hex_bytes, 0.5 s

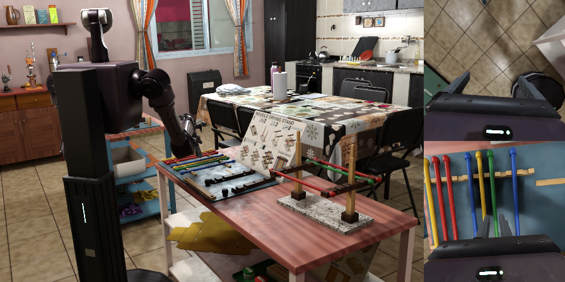R -103 648 2024, 28 95 16, 48 0 -88, 21. L -765 660 2096, -4 99 15, 93 8 -35, 110. Base. Camera 725, -1 27 96, 100 5 0

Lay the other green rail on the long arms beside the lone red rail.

802818846800800800CFF800800800800800800000800800800
